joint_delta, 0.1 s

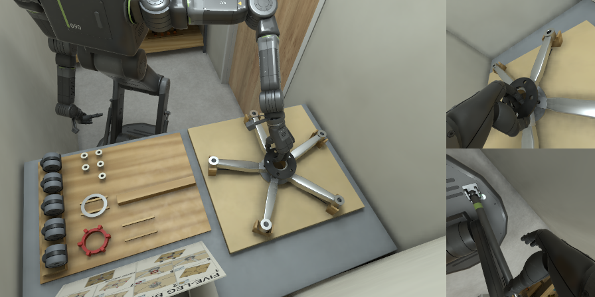R joints -21 5 -3 57 6 -66 60, -42 -210 489, -65 53 -54, 3 -69 -72, 96, tips 15 -12 123, 21 106 124, 4 106 125, -12 107 122, -28 104 102. L joints 75 109 -102 94 65 -43 51, 229 700 923, -11 -6 -99, -62 -77 11, 25, tips 15 -25 124, 22 -65 126, 5 -65 125, -10 -43 56, -22 -42 51. Torso joints 363. Base. Camera 812 534 1776, -55 -1 -84, -19 98 11

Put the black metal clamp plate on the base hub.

R500500500499500500500500t500500500i500500500m500500500r500500500l500500500 L501512494521466510531485t504465487i498521492m500518490r500500500l501500501 B500500500
